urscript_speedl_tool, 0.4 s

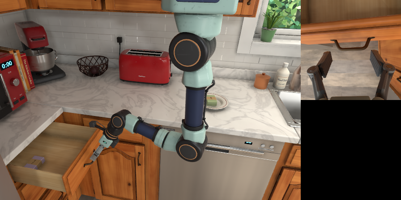R -244 715 754, -55 84 3, 22 12 97, 78. Camera 800, 0 50 87, 100 -1 0

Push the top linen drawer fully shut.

speedl(in_tool([0.141, -0.002, 0.095, 0.01, 0.09, 0.00]), a=5)
rq_move(47)
